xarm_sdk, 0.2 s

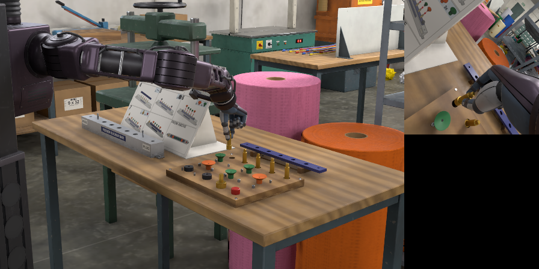R 433 -443 89, 0 0 -100, 100 -5 0, 1, tips 13 29 105, 13 50 106, 5 37 56, -8 34 50, -18 34 45. Base. Camera -1039 -1154 550, 85 46 -27, 48 -88 0
arm.set_servo_cartesian([433.2, -443.3, 88.8, -179.8, 0.2, 87.0])
arm.set_gripper_position(12)
arm.move_thumb(12.9, 29.4, 104.6)
arm.move_index(13.5, 49.6, 105.6)
arm.move_middle(5.4, 36.7, 56.3)
arm.move_ring(-8.3, 33.9, 50.2)
arm.move_little(-17.8, 34.0, 45.1)
base.move(0.0, 0.0, 0.0)

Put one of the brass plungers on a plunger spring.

arm.set_servo_cartesian([404.0, -411.1, 115.6, -178.6, 0.0, 87.0])
arm.set_gripper_position(5)
arm.move_thumb(13.7, 36.5, 102.6)
arm.move_index(14.4, 42.6, 103.5)
arm.move_middle(5.4, 36.7, 56.2)
arm.move_ring(-8.4, 33.9, 50.2)
arm.move_little(-17.4, 33.6, 45.3)
base.move(-0.1, -0.1, 0.0)
